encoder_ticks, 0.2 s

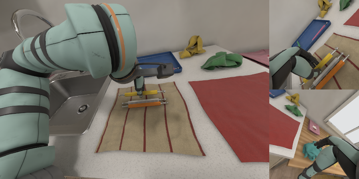R joints 104 104 -22 114 155 -134 95, 437 -325 1085, 0 0 -100, 100 0 0, 81, tips 13 -10 103, 18 89 104, 3 90 105. L joints 136 79 -73 134 138 -129 151, 465 177 961, 0 0 -100, -92 -39 0, 10, tips 12 -28 104, 18 -50 105, 4 -50 105. Torso joints 68. Base. Head 32 20. Camera 282 49 1157, 60 50 -63, 49 -85 -21
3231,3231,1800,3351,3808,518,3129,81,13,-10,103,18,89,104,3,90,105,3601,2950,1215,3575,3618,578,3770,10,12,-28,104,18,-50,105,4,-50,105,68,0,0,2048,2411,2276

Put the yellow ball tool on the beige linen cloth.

3238,3230,1798,3349,3813,511,3134,81,13,-10,103,18,89,104,3,90,105,3653,2919,1161,3602,3641,582,3854,0,12,-34,102,17,-47,104,4,-48,104,67,0,0,2048,2410,2278
